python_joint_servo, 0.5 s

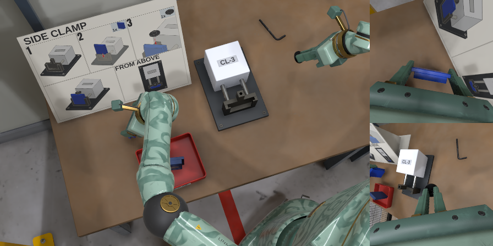R joints 117 72 -122 130 -128 54 -125, 465 -256 176, 49 29 -82, 3 -95 -31, 12. L joints 96 17 -116 62 -129 71 66, 672 195 74, 41 22 -88, 48 -88 1, 79. Torso joints 330. Base. Camera 271 345 1273, 23 -20 -95, -67 -74 0
right.servo_j([2.050, 1.264, -2.124, 2.265, -2.233, 0.944, -2.184])
right.gripper.move(0.012)
left.servo_j([1.671, 0.299, -2.020, 1.082, -2.245, 1.238, 1.153])
left.gripper.move(0.079)
torso.move(0.330)
base.move(0.000, 0.000, 0.000)

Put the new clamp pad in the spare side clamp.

right.gripper.move(0.000)
left.servo_j([1.892, 0.372, -1.984, 1.322, -2.160, 1.372, 0.985])
left.gripper.move(0.069)
